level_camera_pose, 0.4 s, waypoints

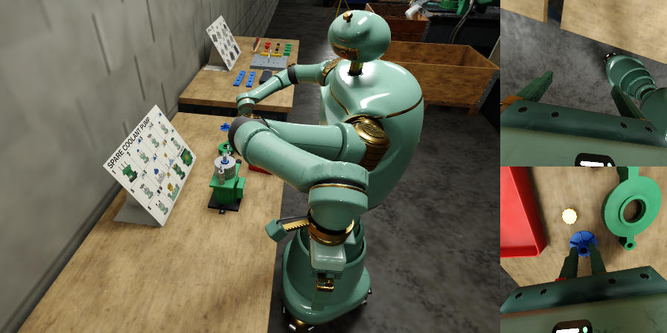R -13 816 1212, -1 100 0, -99 -1 16, 21. L 128 494 307, 0 100 0, 10 0 99, 110. Base. Camera 853, 1 63 78, 100 -2 0
R497704553499600500401499516021 L532623327500600500510500599110 B500500500

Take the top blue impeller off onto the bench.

R497704553500600500401500515042 L531623327500600500510500599110 B500501500
